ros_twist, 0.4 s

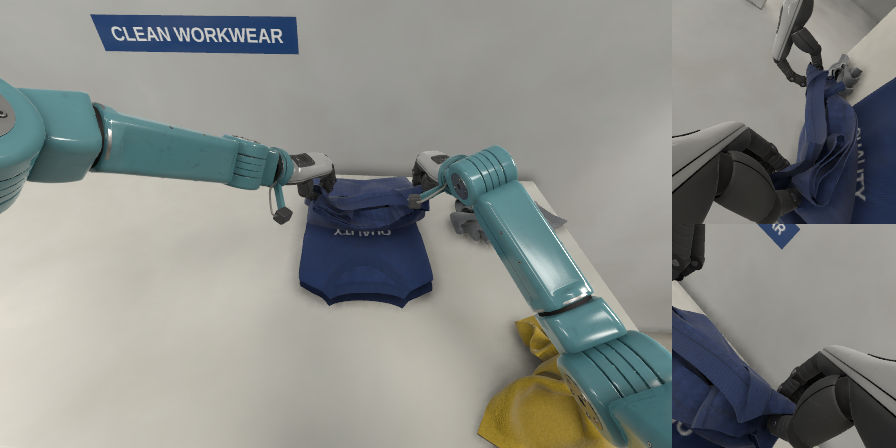R 703 -176 960, 36 0 -93, 93 11 35, 5, tips 14 38 123, 21 58 124, 4 58 124. L 698 36 961, 41 -7 -91, -58 75 -32, 3, tips 15 -39 122, 21 -58 124, 4 -57 124. Base. Head 0 41. Camera 160 0 1351, 75 0 -66, 0 -100 0

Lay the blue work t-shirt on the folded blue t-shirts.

right_twist: {linear: {x: -0.048, y: 0.001, z: -0.054}, angular: {x: 0.01, y: 0.35, z: -0.03}}
right_gripper: {position: 0.000}
right_thumb: {thumb_x: 0.000, thumb_y: 0.000, thumb_z: 0.000}
right_index: {index_x: 0.000, index_y: 0.000, index_z: 0.000}
right_middle: {middle_x: 0.000, middle_y: 0.000, middle_z: 0.000}
left_twist: {linear: {x: -0.056, y: -0.001, z: -0.054}, angular: {x: 0.01, y: 0.31, z: -0.10}}
left_gripper: {position: 0.000}
left_thumb: {thumb_x: 0.000, thumb_y: 0.000, thumb_z: 0.000}
left_index: {index_x: 0.000, index_y: 0.000, index_z: 0.000}
left_middle: {middle_x: 0.000, middle_y: 0.000, middle_z: 0.000}
cmd_vel: {linear: {x: 0.000, y: 0.000}, angular: {z: 0.000}}
head: {pan: 0.00, tilt: 0.00}
